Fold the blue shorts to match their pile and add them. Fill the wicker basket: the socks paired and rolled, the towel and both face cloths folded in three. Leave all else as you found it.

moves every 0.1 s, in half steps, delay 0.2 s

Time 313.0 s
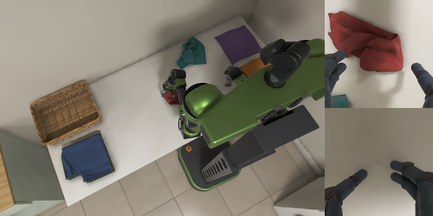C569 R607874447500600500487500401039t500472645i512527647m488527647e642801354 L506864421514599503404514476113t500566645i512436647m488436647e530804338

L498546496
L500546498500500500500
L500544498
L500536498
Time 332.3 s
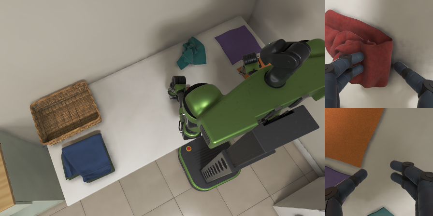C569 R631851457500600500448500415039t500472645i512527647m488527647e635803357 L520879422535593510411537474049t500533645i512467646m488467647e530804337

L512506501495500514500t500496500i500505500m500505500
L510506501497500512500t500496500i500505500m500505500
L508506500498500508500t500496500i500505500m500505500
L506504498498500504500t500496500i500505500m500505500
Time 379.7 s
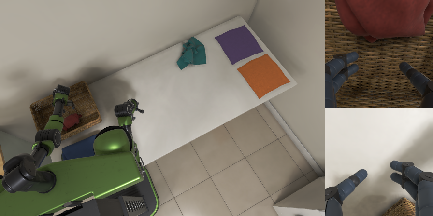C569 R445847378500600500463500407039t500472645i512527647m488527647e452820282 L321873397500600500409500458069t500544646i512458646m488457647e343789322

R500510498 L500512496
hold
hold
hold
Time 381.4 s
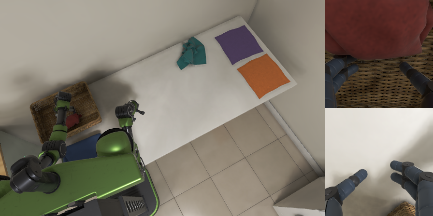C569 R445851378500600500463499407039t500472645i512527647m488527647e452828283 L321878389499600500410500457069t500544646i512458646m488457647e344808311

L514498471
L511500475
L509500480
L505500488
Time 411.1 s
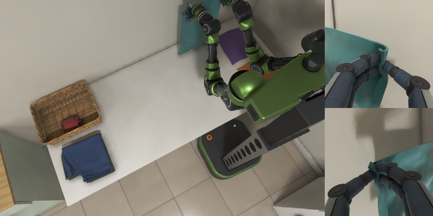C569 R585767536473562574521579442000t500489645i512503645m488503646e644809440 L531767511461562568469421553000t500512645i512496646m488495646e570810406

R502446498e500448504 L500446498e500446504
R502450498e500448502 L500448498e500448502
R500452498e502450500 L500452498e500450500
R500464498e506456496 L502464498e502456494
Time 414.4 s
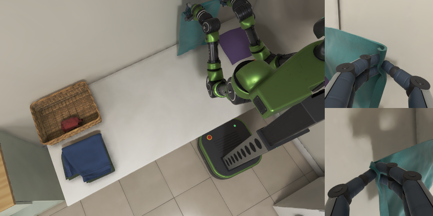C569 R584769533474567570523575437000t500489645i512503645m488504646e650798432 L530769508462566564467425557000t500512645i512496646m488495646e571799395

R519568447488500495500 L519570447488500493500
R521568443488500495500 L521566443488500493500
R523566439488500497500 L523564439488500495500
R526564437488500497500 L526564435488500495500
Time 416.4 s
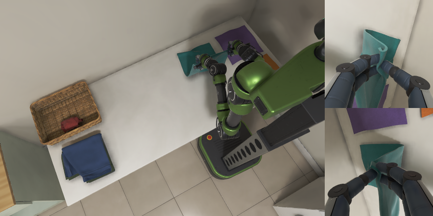C569 R604828480483588544532547418000t500489645i512503646m488504646e688809395 L550829455477589540456454577000t500512645i512496646m488495647e582807336

R526564437488498497500 L526564437490502493500
R525564439488498495500 L526564437490502495500
R525564439488500495500 L526564437490502495500
R525564439488500495500 L523564439490502495500
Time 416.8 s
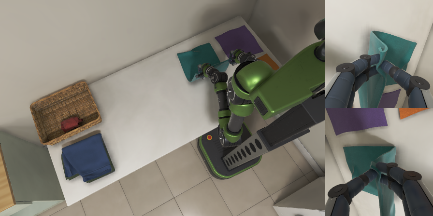C569 R608840469485591538533541415000t500489645i512503646m488504646e697807391 L555840444480592535455460580000t500512645i512496646m488495647e583804325

R526564437488500495500 L525564439488502493500
R526564437488498495500 L525564439488500493500
R525564439488498495500 L526562437488500493500t500469481
R525562439488498495500 L526562437490502493500
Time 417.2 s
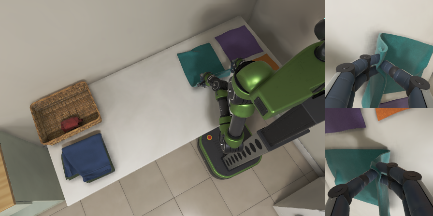C569 R612852458488594531535534412000t500489644i512503646m488504646e704805389 L559852433483594529455466583000t500512645i512496646m488495647e583801316

R525562439488498495500 L525562439490502493500
R525560443488498495500 L523560443490502495500
R525558447488498495500 L523558445488502495500
R523552451490498497500 L521552451490502495500
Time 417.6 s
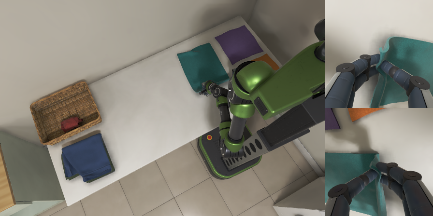C569 R617863447490596525537527411000t500489644i512503646m488504646e710804390 L564863422487596523454473585000t500511645i512496646m488495647e581798310

R521546455490498497500 L519546455490502495500
R518538459492498498500 L518538459492502496500
R516532461492498496500 L518530463492502496500
R514524465492500498500 L516524465
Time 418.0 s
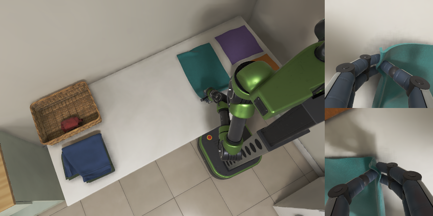C569 R621873438492598519538521410000t500489644i512503646m488504646e714803392 L567873413490598517454480587000t500511645i512496646m488495647e578795306

R514518469494500498500 L512520469494500498500
R511514475494500498500 L512514473496500498500
R509510480 L509510478496500498500
R505506488
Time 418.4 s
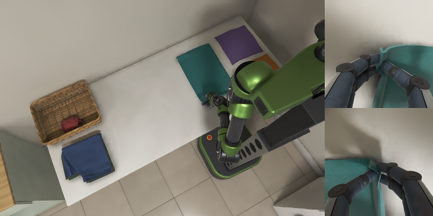C569 R624878431494599515539516409000t500489644i512503646m488504646e716802394 L570878407492599514455484588000t500511644i512496646m488495647e575794304

hold
hold
hold
hold
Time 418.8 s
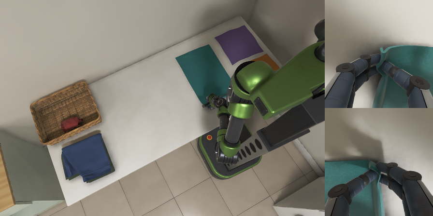C569 R625879429494599513539514409000t500489644i512503646m488504646e717802395 L571879404493599512455486588000t500511644i512496646m488495647e573793303

hold
L500502500
R500500502 L500502502
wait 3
R500500498i500477487m500477487 L502498498t500470482m500525486
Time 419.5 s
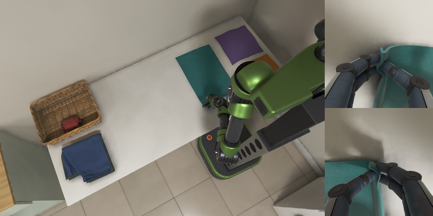C569 R625879429494599513539514409000t500489644i512503646m488504646e717802395 L571880404493599512455486588000t500511644i512496646m488495647e574793303

R500498496t500519490i500488493m500488493 L502498496t500480489i500513492m500514491
R502498496t500497498i500510499m500510499 L502498494t500502498i500491499m500492498
R502498496t500481501i500523501m500524501 Lt500519501i500476501m500477500
R502498496t500477502i500527501m500526501 L502498496t500522502i500474501m500475501
R502498494m500520501 L502498496t500519502m500480501
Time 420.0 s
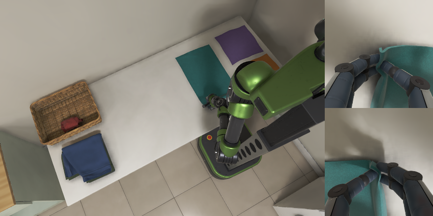C569 R625879429494599513539514409000t500489644i512506646m488506645e717802395 L571879404493599512454486588000t500511644i512494646m488493646e573793303

Rt500493501i500509500m500508500 L502498496t500507501i500491500m500492500
R502498496t500499500 L502498496t500501500i500498500
R502498496 L502498496
R502496496 L502496496
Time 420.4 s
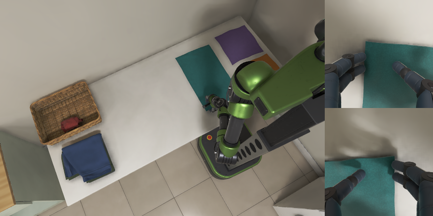C569 R625879428494599513539514409046t500468646i512531647m488531647e717801396 L572879403493599512455486588046t500532646i512469647m488469647e572793302

R500488498498500500500 L500488498
R500480500496500498500 L498478500498500498500
R498466504494500498500 L496464506494500498500
R493458510494500498500 L493456510492500496500
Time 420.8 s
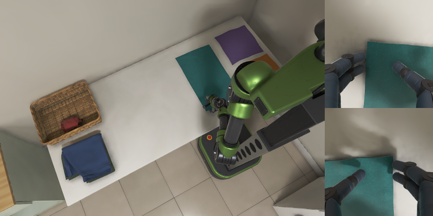C569 R625878427494599513539514409046t500468646i512531647m488531647e718801396 L572878402493599512455486588045t500532646i512469647m488469647e571792302

R489458517494500498500 L491456520492500496500
R485464525494500498500 L488464527494500496500
R478472535494500498500 L484472543494500498500
R471476544494500498500 L479476553494500498500
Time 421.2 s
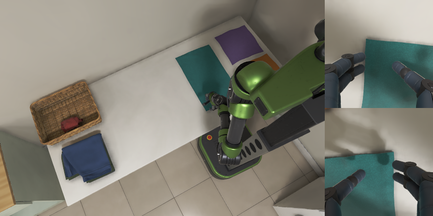C569 R624872429496599509539510409046t500468646i512531647m488531647e717801394 L571872404495600508454490588045t500532646i512469647m488469647e577792301

R467480554494500498500 L474480565
R465484560496500498500 L472484567496500498500
R465490560496500498500 L472490567496502498500
R467494558 L474496565494502498500
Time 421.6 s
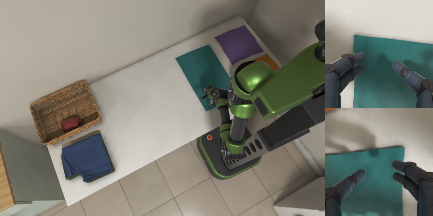C569 R620867436497600505540506408046t500468646i512531647m488531647e710804390 L568867412497600505454494589045t500532646i512469647m488469647e583797309

R467498554496502498500 L475500561
R469504552496504498500 L477504559496504498500
R469508548496504498500 L477508555
R474512543498504498500 L479512549496504498500
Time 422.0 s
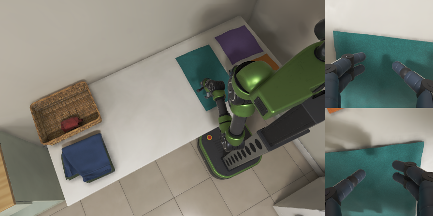C569 R614866446498600503539503408046t500468646i512531647m488531647e699807391 L563866424498600502455497589045t500532646i512469647m488469647e585803322

R478510535498504500500 L484512539
R485510525 L488510527498502500500
L495504514
R498502504
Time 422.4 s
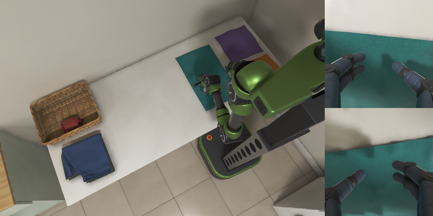C569 R609868454500600500537500407046t500468646i512531647m488531647e690808394 L559868433500600500457500590045t500532646i512469647m488469647e584806333

hold
hold
L500500500
R500500498 L500502500
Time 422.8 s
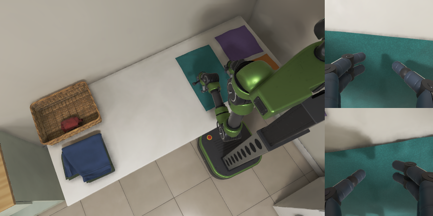C569 R608869456499600500536500407046t500468646i512531647m488531647e688809395 L558869435500600500457500590045t500532646i512469647m488469647e584807335

R500508498 L500510498
R500520498500498498500 L500520496
R500532498498496498500 L500530494
R498538498 L500538492498500500500
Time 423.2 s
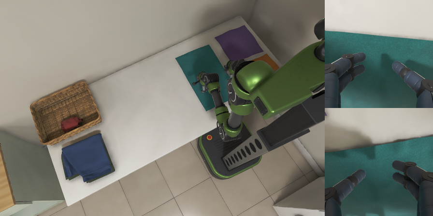C569 R607869456499600500536500407046t500468646i512531647m488531647e688809395 L558869435500600500457500590045t500532646i512469647m488469647e584807335

R498542498498496500500 L500542492
R498542498 L500544492498498498500
R500538498498496500500 L502538494
R500532498 L502530496
